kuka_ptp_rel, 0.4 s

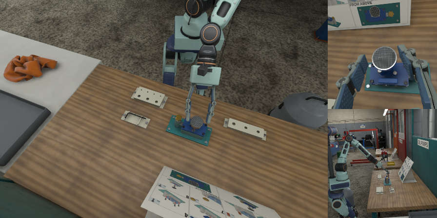R joints -53 31 -62 128 120 22 78, 594 -18 154, 70 -6 -71, -8 -100 0, 63. Torso joints 368. Base. Camera 888 -139 681, -52 -1 -85, -4 100 1

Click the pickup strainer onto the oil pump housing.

PTP_REL {A1 -4.04, A2 -16.96, A3 0.76, A4 2.55, A5 -15.08, A6 -13.95, A7 6.65}
